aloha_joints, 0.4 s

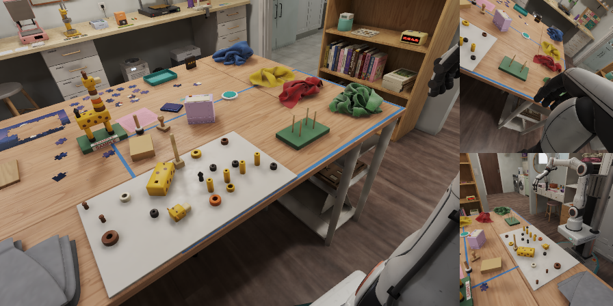R joints 84 -7 95 4 102 -110, 237 -394 285, -1 1 -100, 99 -11 -1, 104, tips 21 4 177, 30 129 178, 6 130 178, -18 130 173, -39 134 152. Torso joints 286. Base. Camera 36 286 586, 69 -36 -63, -50 -86 -7
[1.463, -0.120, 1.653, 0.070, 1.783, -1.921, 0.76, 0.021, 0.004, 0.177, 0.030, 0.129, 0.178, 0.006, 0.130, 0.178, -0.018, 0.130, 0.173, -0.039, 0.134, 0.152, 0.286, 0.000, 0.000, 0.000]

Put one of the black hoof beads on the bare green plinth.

[1.196, -0.255, 1.820, 0.154, 1.434, -1.459, 0.52, 0.021, 0.022, 0.177, 0.030, 0.112, 0.178, 0.006, 0.110, 0.178, -0.018, 0.110, 0.173, -0.039, 0.118, 0.155, 0.286, 0.000, 0.000, 0.000]
